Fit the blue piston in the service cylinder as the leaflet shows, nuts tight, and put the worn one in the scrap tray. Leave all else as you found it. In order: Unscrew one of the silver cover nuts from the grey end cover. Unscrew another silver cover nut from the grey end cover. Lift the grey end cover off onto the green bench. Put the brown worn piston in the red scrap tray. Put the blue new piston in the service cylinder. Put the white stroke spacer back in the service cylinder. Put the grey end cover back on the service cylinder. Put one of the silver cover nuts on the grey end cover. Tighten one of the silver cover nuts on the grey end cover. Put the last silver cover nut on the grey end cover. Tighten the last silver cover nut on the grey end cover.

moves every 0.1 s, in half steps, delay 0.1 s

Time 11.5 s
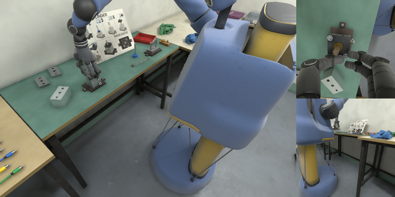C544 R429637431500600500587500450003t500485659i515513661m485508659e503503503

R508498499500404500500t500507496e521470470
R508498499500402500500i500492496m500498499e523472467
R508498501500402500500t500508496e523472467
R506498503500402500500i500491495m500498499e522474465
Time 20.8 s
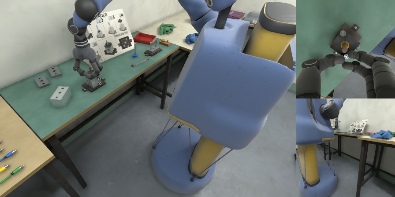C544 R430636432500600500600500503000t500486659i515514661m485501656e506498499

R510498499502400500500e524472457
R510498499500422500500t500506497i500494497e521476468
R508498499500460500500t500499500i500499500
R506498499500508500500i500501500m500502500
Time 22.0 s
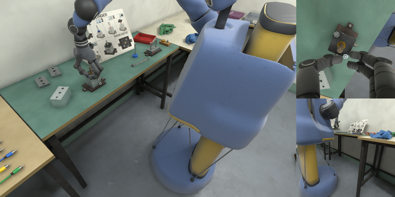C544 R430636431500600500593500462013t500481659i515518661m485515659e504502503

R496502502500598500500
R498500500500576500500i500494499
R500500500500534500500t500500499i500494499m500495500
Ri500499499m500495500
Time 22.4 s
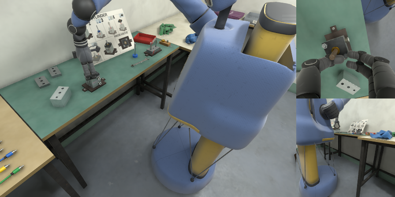C544 R428636432500600500547500412005t500485660i515514661m485512660e499510510

Rt500503498i500497498m500499499
Rt500508495i500494496m500497497
Rt500512493i500491495m500494495
R502498498500494500500t500512493i500489494
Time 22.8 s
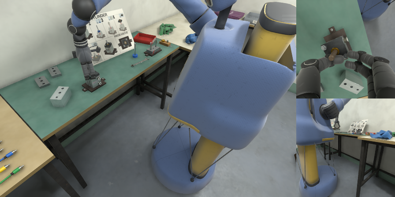C544 R428636432500600500544500410003t500485659i515513661m485508659e499510510

R504498496502458500500t500513493i500488494m500495498e508484481
R505498493502420500500i500487493
R507498491500406500500i500486493e519468468
R507498493500404500500e521466468
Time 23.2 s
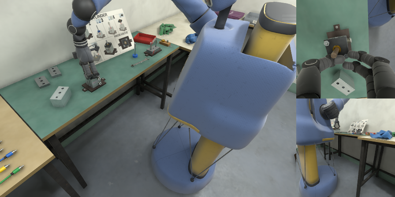C544 R429636432500600500570500428000t500487659i515514661m485502656e501507507

R510498495500402502500e521468468
R510498495500402500500
R510498497502404500500
R510498499502402500500
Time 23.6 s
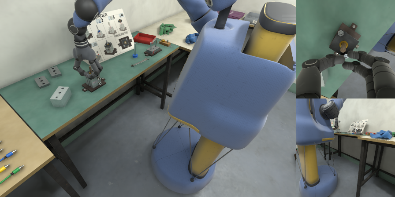C544 R430636431500600500600500494000t500486659i515514661m485502656e506499499

R510498501500402500500e524470465
R508498503500410500500t500509495i500489495
R506498501500440502500t500503498i500496498
R504498502500482500500t500499500i500501500m500501500
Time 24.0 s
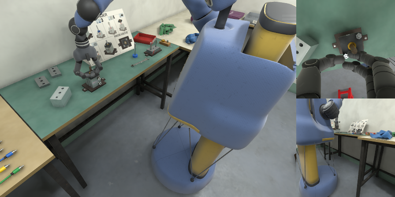C544 R431636431500600500578500562000t500486659i515514661m485502656e511492491

R502498500500536500500t500498500i500502500m500502500
R498496496500578500500t500497499i500505500m500504500e479524530
R496498496500596500500t500496499i500506500m500505500
R496498496500600500500t500496499i500503499m500510502e472534537
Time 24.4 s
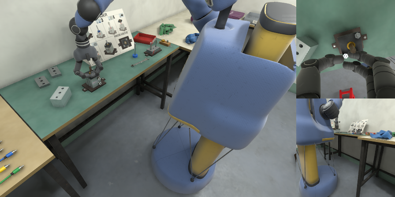C544 R431636431500600500589500546003t500484660i515516661m485504656e510494494

R496498496500600500500t500498500i500500499m500510503
R496498496500600500500m500509503e473536533
R496500500500598500500m500505503
R496498500500598500500t500506500i500495500m500498502e475536529
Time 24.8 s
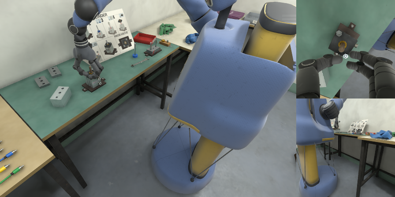C544 R430636431500600500596500471013t500481659i515518661m485514658e504501502

R496500502500598500500i500494499
R496502502500592500500t500506499m500495500e477536525
R500500500500554500500t500501500i500495500m500495500
R502498498500518500500t500499500i500499500m500495500
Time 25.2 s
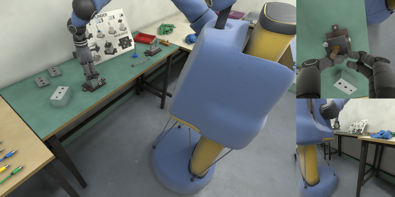C544 R428636432500600500551500414005t500486659i515514660m485512660e499509509

Rt500500499m500501500
Rt500505497i500497497m500498498
R502500498502494500500t500504498i500498498m500500499
R504500496502458500500i500497498m500498499
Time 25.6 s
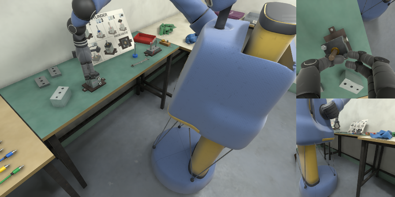C544 R428636432500600500544500410004t500485659i515513660m485510660e499510510

R505498493500420500500t500504498
R505498493500406500500i500495498e519468472
R508498495500404500500t500505497m500499499
R508498495500402502500m500498499
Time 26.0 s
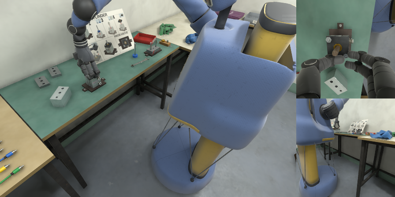C544 R429636431500600500581500442003t500486658i515514660m485508659e502505505

R508498497500402502500t500506497i500494498e523468467
R508498499502402500500e524468461
R508498499502404500500t500507496i500493497m500498499e522472465
R508498501500404500500t500508496e523472467
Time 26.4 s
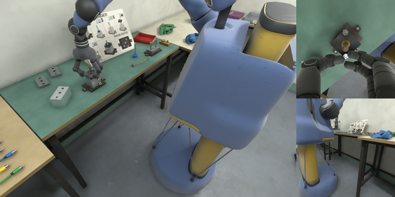C544 R430636431500600500599500514002t500486659i515514661m485506658e507497497

R506498503500408500500t500506497i500494497
R504498502500440500500t500502499i500498499m500501500
R502498500500484502500t500499500i500501500
R500496498500536502500t500498500i500502500m500503501
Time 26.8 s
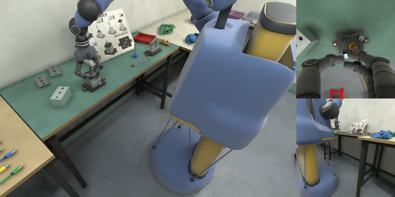C544 R431636431501600500572500569001t500486659i515514661m485505657e511492490

R498496498500578500500t500496500i500504500m500504501e477526533
R496498496498596500500t500496500m500508501
R496498496498600500500i500502500m500508501e472534535
R496498496500598500500m500507501
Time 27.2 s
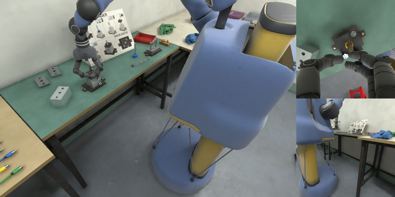C544 R431636431500600500596500528008t500483659i515517661m485510658e508496497

R496498496500598500500m500504501
R496500500500600500500i500499499m500502501e473538529
R496500502500598498500t500505500i500495499m500497501
R496500500500598500500t500506500i500494500m500496501e475536527
